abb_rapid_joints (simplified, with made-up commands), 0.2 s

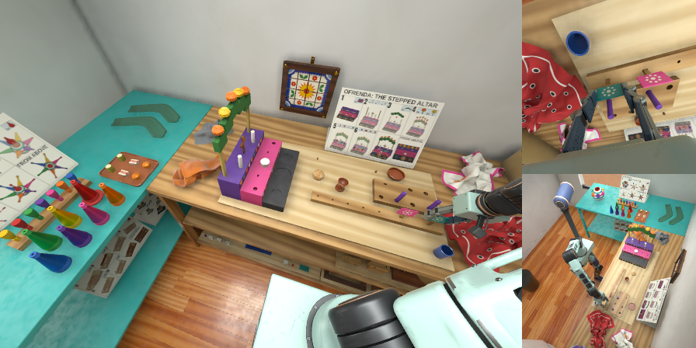R joints 56 47 18 99 -5 24 -40, 484 -349 95, 27 -1 -96, 0 100 -1, 55. Torso joints 442. Base. Camera -8 158 752, 59 19 -79, 30 -95 0
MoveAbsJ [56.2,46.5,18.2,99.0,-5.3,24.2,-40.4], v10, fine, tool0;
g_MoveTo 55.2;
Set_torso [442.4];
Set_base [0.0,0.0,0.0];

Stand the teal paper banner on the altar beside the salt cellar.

MoveAbsJ [56.6,43.3,18.9,99.3,-4.7,27.1,-40.2], v150, fine, tool0;
g_MoveTo 51.7;
Set_base [0.0,-0.1,0.0];
